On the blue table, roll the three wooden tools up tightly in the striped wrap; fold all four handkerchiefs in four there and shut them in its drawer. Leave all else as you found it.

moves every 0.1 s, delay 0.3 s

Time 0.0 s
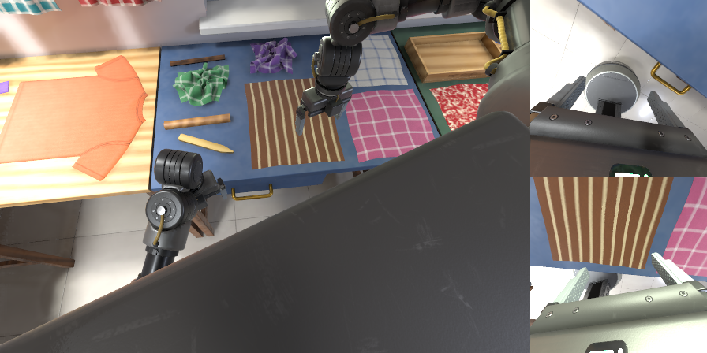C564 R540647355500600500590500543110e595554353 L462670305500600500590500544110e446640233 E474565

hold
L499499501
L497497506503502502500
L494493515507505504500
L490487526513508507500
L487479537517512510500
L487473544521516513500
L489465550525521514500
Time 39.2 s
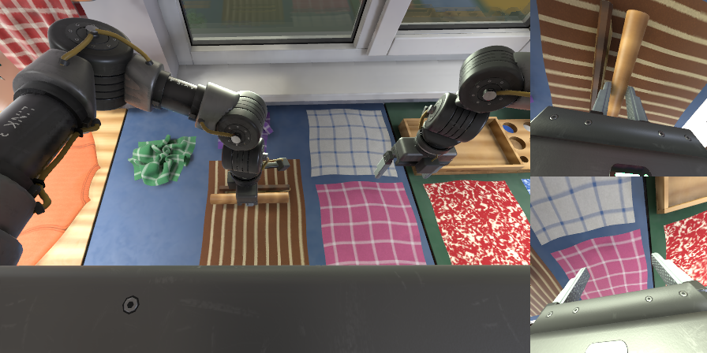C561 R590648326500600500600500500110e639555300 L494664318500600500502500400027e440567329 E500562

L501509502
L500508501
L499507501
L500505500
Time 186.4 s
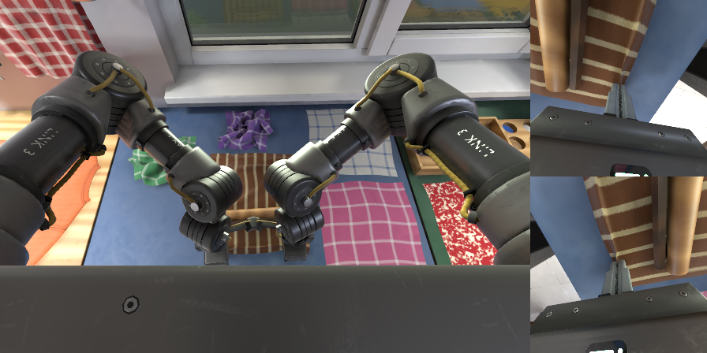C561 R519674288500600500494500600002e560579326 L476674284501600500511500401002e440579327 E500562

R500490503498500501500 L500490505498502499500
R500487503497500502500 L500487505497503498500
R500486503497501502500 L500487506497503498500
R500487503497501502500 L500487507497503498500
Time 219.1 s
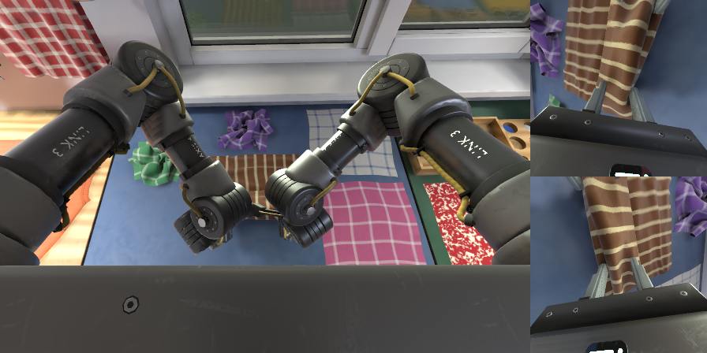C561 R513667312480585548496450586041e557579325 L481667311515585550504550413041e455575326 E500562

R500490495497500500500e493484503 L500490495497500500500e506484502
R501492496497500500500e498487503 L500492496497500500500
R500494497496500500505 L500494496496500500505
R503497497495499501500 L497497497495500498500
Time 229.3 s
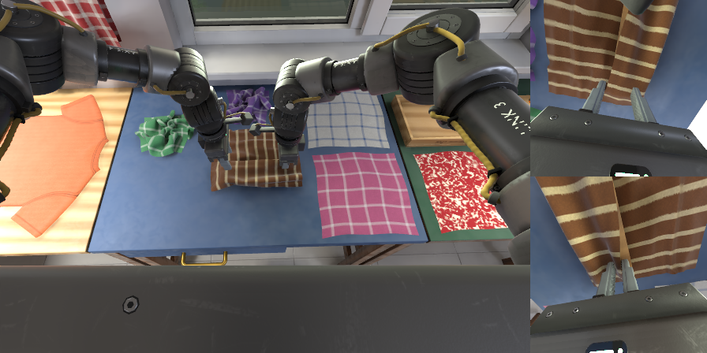C561 R518669347500600500496500600013e565565330 L477661346513599501504500400045e419559328 E500562

hold
R500500500500500500497
R500500500
hold
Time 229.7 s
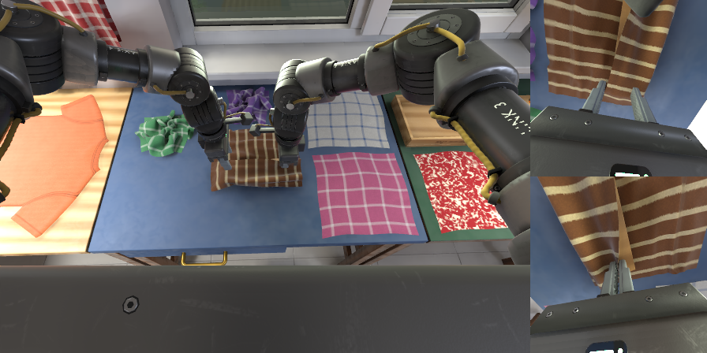C561 R518669347500600500496500600004e566565330 L477661346513599501504500400045e419559328 E500562

hold
R500493498
R500487497500500500506
R500481496
R501480494
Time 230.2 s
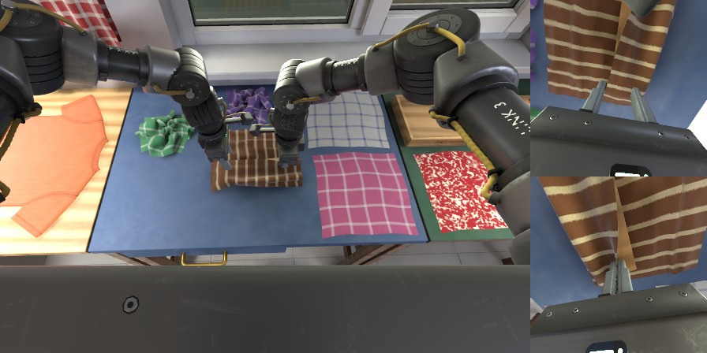C561 R518669347500600500496500600002e566565330 L477661346513599501504500400045e419559328 E500562

R501479493e505482502
R501479490
R501478488
R500479487
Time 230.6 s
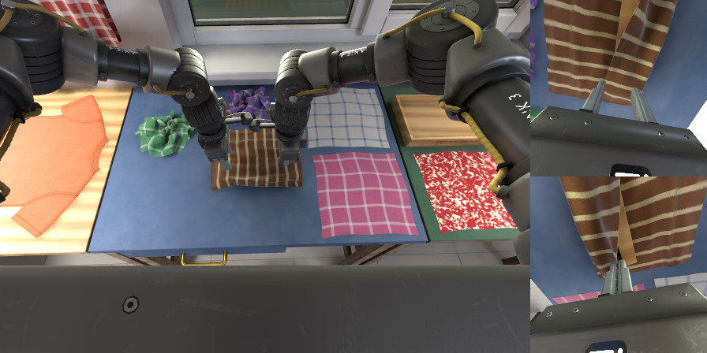C561 R518662345500600500496500600002e568561330 L477661346513599500504500400045e419559328 E500562

R500481489
R500486490
R501492494
hold
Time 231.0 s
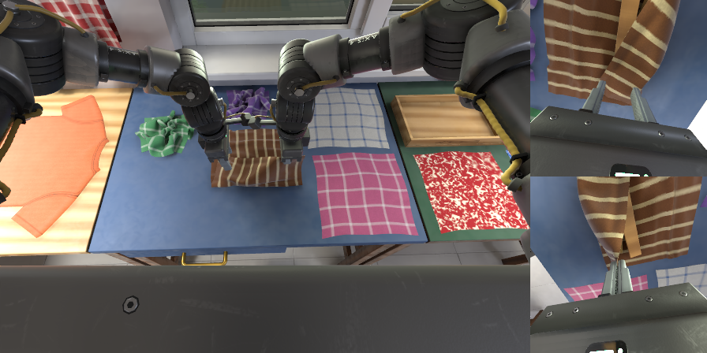C561 R518654341500600500496500600002e570554331 L477662346513599500504500400045e419559328 E500562

R500499500
hold
hold
hold
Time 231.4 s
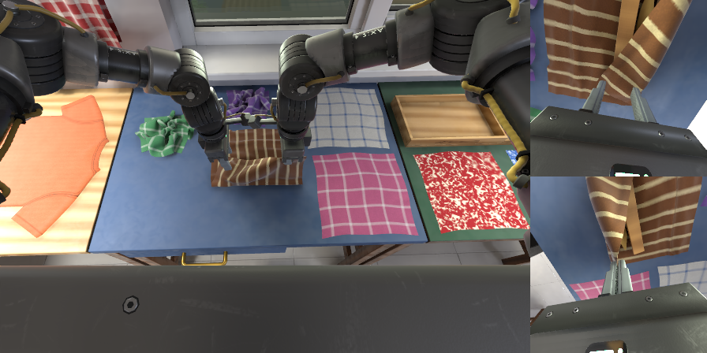C561 R519651339500600500496500600002e571552331 L477662346513599501504500400045e419559328 E500562

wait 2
R500496492
R500492483
R500489476
R500491474
R500498471
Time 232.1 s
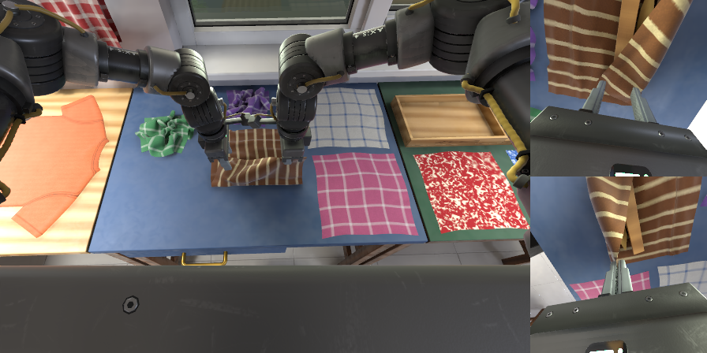C561 R518651338500600500496500600002e571552331 L477662346513599500504500400045e419559328 E500562

R500506469e497506500
R501511470e494507500
R501511475e496508500
R501507485
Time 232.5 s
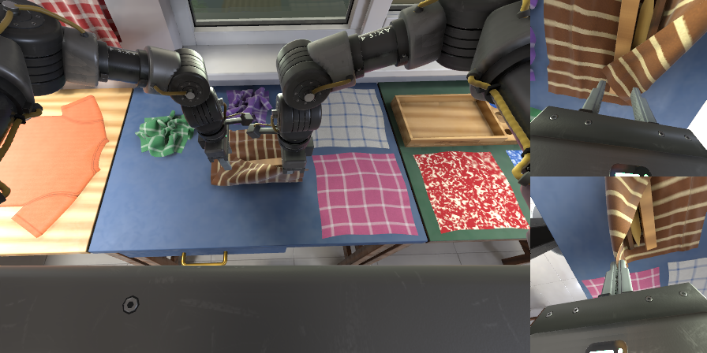C561 R518647328500600500496500600002e572551331 L477662346513599501504500400045e419559329 E500562

R500503494
hold
hold
hold
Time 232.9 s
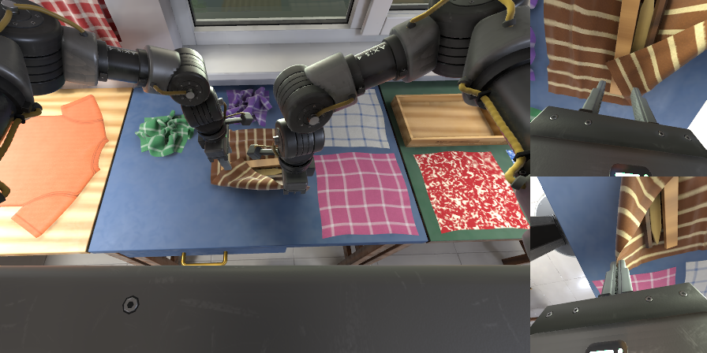C561 R519651318500600500496500600002e571553331 L477661346513599501504500400045e419559328 E500562

hold
hold
hold
hold
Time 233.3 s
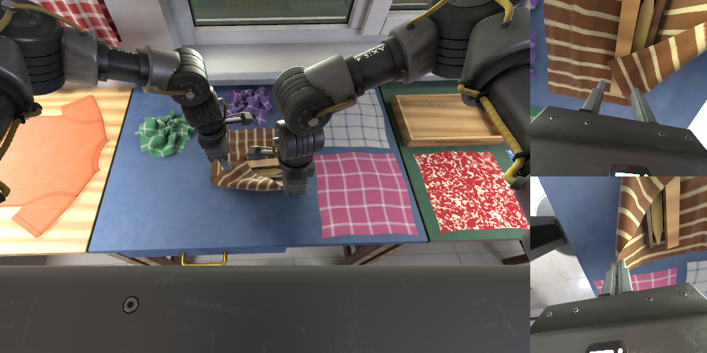C561 R519651318500600500496500600002e571554331 L477661346513599501504500400045e419559328 E500562

hold
hold
hold
hold
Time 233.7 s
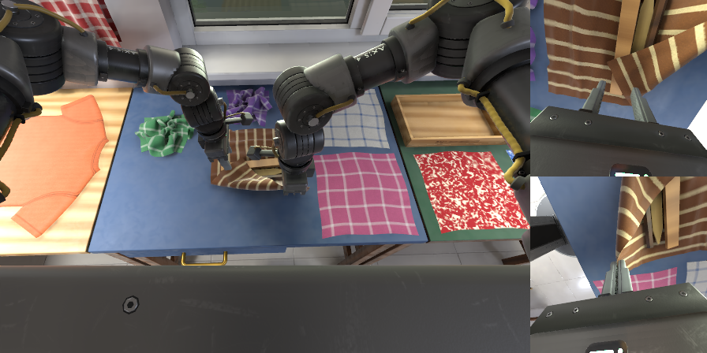C561 R519651318500600500496500600002e571554331 L477661346513599501504500400045e419559328 E500562

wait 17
L501500500500493500497
L502500500499486501500
L502500500499481501500
L503500500498480501497
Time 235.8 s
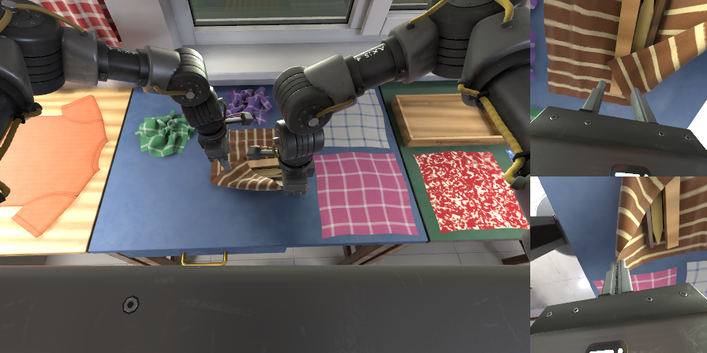C561 R519651318500600500496500600002e571554331 L477661346513599501505500400045e419559328 E500562

L503501500498480501500
L503501500498480502500
L502500501499480502500
L503500501499480502497
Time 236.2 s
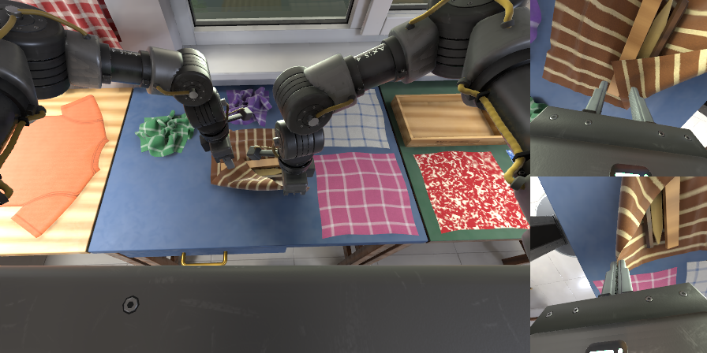C561 R519651318500600500496500600002e571554331 L478661346512599502530498405039e420561328 E500562

L503500500499480501500
L503500500498480501500e507502501
L502500500499480501500
L502500501499480502500
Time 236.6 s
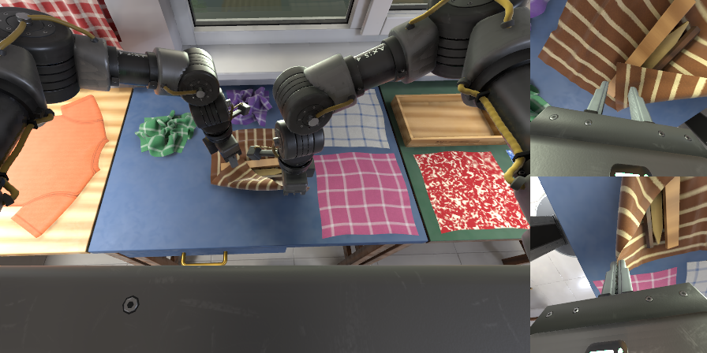C561 R519651318500600500496500600002e571554331 L479662346509600503555498417036e422563328 E500562

L502501500498480502500
L503500501498480502497
L503500500499480501500
L503500500499480501500
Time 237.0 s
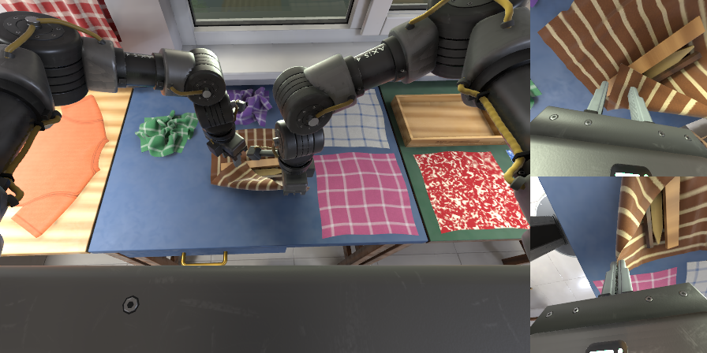C561 R519651318500600500496500600002e571554331 L480662347506600503576497435036e424565329 E500562

L503500500499480501500
L503500500498480502497
L503500500498481502500
L503501499498481502497e510500501
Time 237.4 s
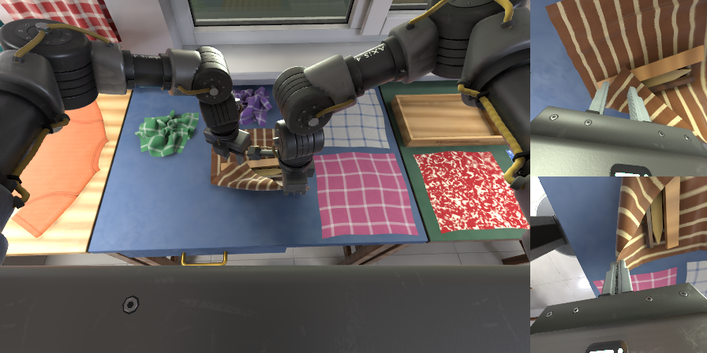C561 R519651318500600500496500600002e571554331 L481662347504600502591498459033e426567328 E500562

L503501500499483501500
L503501500500485501500
L503501500500489501500
L502502500499493501500
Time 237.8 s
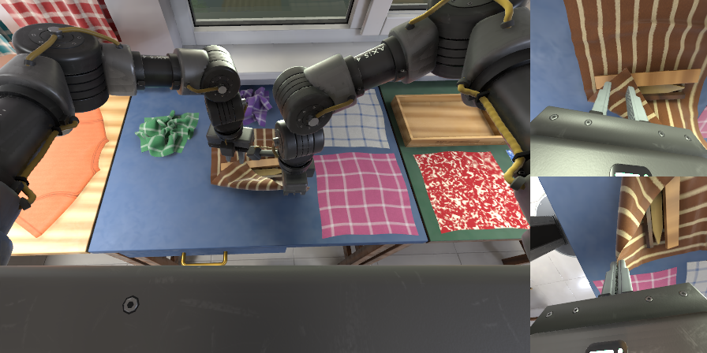C561 R519651318500600500496500600002e571554331 L483662347501600500599499485027e430568328 E500562

L502503500
L502505500
L501507500
L501509500
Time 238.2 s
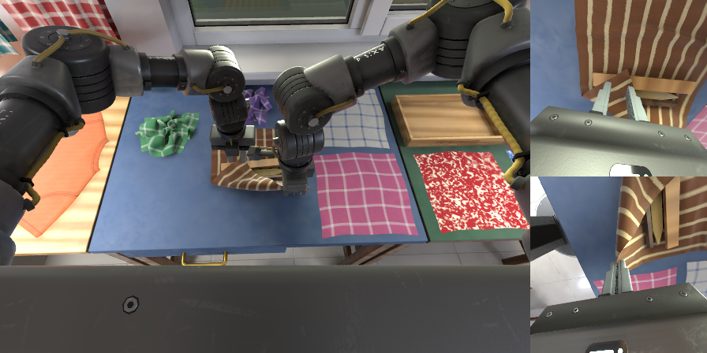C561 R519651318500600500496500600002e571554331 L484663347499600499600500498027e432569329 E500562

L501511500
L501511500
L500510500
L500507500
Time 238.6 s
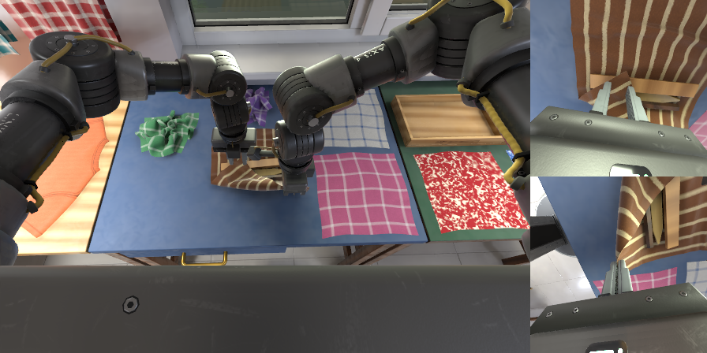C561 R519651318500600500496500600002e571554331 L484666347500600499600500498027e433571328 E500562

L500504500
L500502499501500500497
L500500499501500500508
L500500500
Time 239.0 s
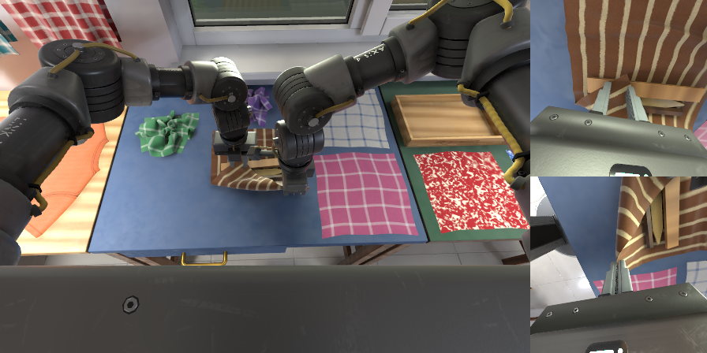C561 R519651318500600500496500600002e571554331 L484670347500600499600500498027e434574328 E500562

hold
hold
hold
hold
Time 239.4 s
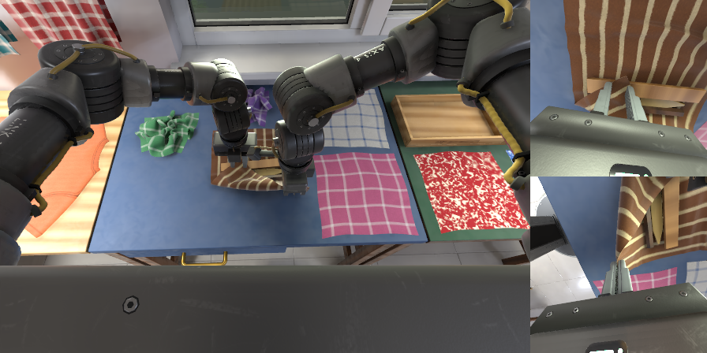C561 R519651318500600500496500600002e571554331 L484670347500600500600500498025e434574328 E500562

L500501500
L500501500500500500496
hold
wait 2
L500501500500500500496
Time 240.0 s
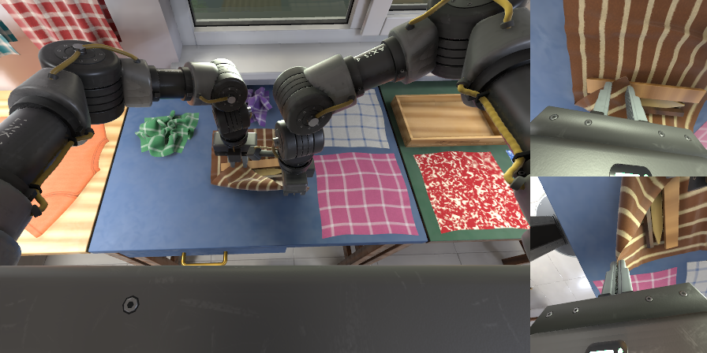C561 R519651318500600500496500600002e571554331 L484670347500600500600500498025e434574328 E500562

hold
L500501499500500500497
hold
hold
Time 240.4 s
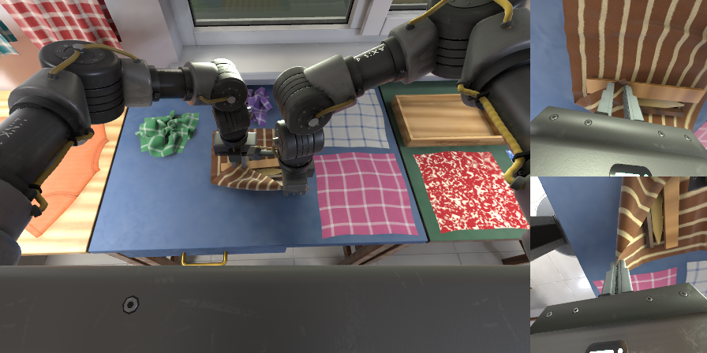C561 R519651318500600500496500600002e571554331 L484670347500600500600500498018e434574328 E500562

hold
L499501500499500500497
hold
L500501500500500500500
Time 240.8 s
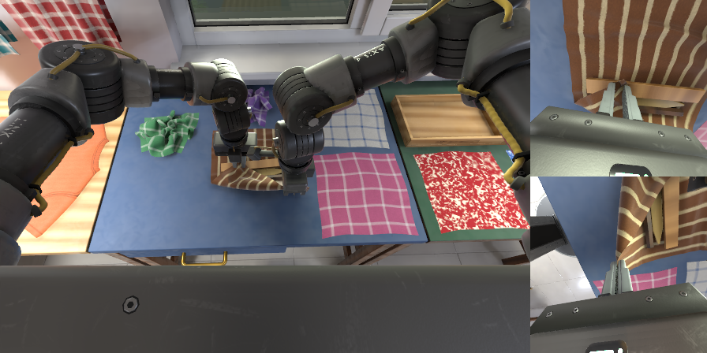C561 R519651318500600500496500600002e571554331 L484670347500600500600500498015e434574327 E500562

hold
L500501500500500500497
hold
L499501500500500500497
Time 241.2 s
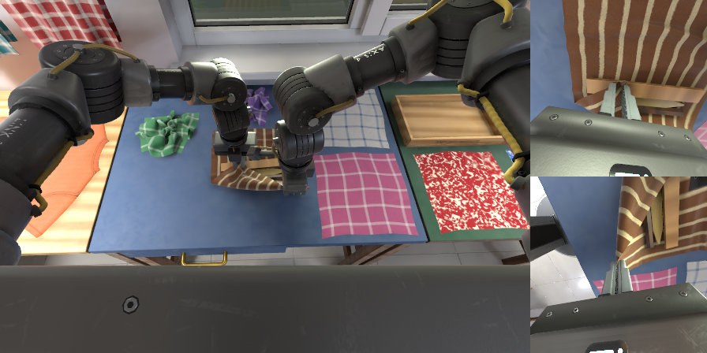C561 R519651318500600500496500600002e571554331 L484670347500600500600500498012e434574328 E500562

hold
hold
hold
L500501499500500500497
